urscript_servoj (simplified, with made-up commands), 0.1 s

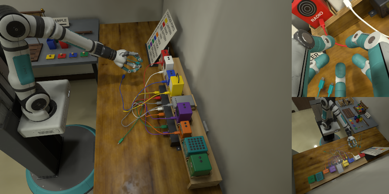R joints -37 6 131 -108 33 -48, 581 231 137, 87 0 -50, -50 0 -87, 39, tips 0 -27 147, 25 -8 147, 16 22 146, -16 22 147, -26 -8 146. Torso joints 470. Base. Camera 509 -632 906, 9 62 -78, 99 -13 1
servoj([-0.6462, 0.1053, 2.2888, -1.8856, 0.5756, -0.8345])
rq_move(193)
set_thumb([0.000, -0.027, 0.147])
set_index([0.025, -0.008, 0.147])
set_middle([0.016, 0.022, 0.146])
set_ring([-0.016, 0.022, 0.147])
set_little([-0.026, -0.008, 0.146])
set_torso([0.470])
set_base([0.000, 0.000, 0.0000])

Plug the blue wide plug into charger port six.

servoj([-0.6548, 0.1019, 2.2939, -1.8736, 0.5802, -0.8238])
rq_move(190)
set_thumb([0.000, -0.029, 0.147])
set_index([0.027, -0.009, 0.147])
set_middle([0.017, 0.024, 0.147])
set_ring([-0.017, 0.024, 0.147])
set_little([-0.027, -0.009, 0.147])
set_base([0.000, 0.000, -0.0001])
